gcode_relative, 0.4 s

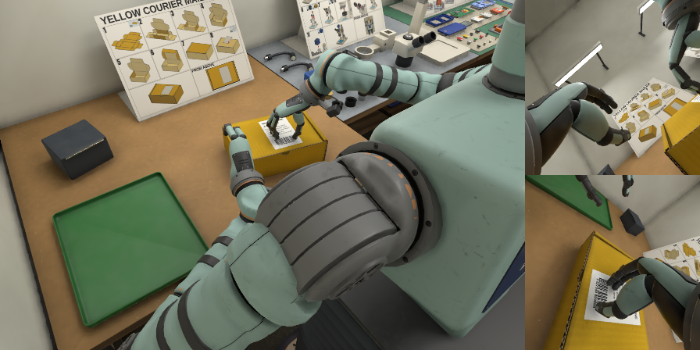R 465 -47 87, 0 0 -100, 63 77 0, 32, tips 13 17 104, 17 61 105, 4 63 105. L 447 116 149, 86 -20 -47, -45 13 -88, 40, tips 12 -13 104, 18 -66 105, 4 -66 105. Base. Camera -58 392 647, 57 -40 -72, -57 -82 0

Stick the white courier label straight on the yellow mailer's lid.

T1 G91 G1 X-17.0 Y4.2 Z-8.4 A0.0 B0.0 C0.0 S31.4
T1 M100 (thumb) -0.9 -0.2 0.0
T1 M100 (index) 1.0 0.0 0.0
T1 M100 (middle) -0.3 -1.0 -0.8
T2 G91 G1 X-0.3 Y-0.1 Z0.2 A0.0 B0.0 C0.0 S40.4
